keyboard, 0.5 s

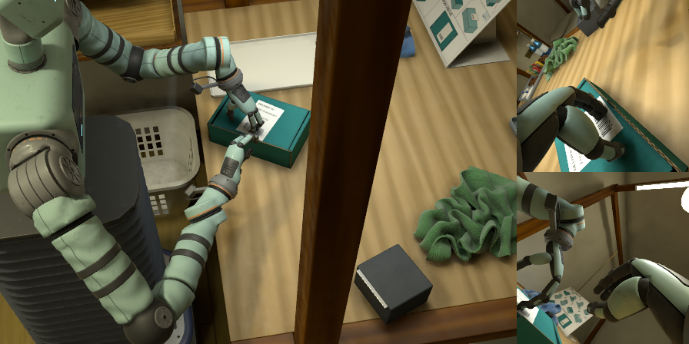R -32 1125 941, 49 42 76, 17 -91 39, 13, tips 13 26 105, 18 52 105, 3 53 105. L -56 1199 1075, -11 99 8, -84 -13 53, 47, tips 13 -9 104, 18 -70 105, 3 -68 105. Base. Camera 2082, -1 79 61, 100 1 0

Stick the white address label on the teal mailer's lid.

L> d7 r15 w11 z2
